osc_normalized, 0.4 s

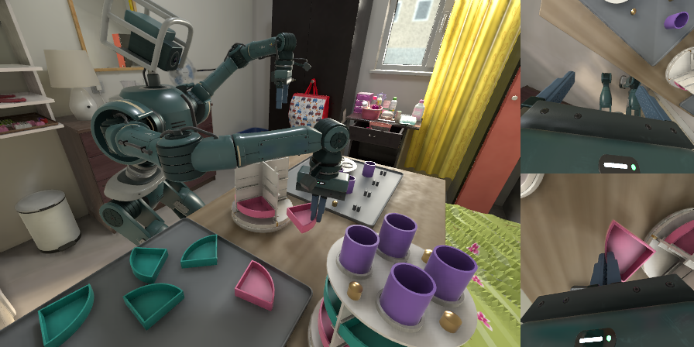R 589 -304 882, -1 0 -100, -97 25 1, 3. L 460 170 1067, 0 0 -100, -12 -99 0, 110. Base. Camera 515 -791 1240, -13 88 -46, 99 15 2

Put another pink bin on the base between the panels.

[-0.215, 0.411, -0.079, -0.006, 0.000, 0.093, 0.99, 0.000, 0.000, 0.000, 0.000, 0.000, 0.000, -1.00, 0.000, 0.000, 0.000]
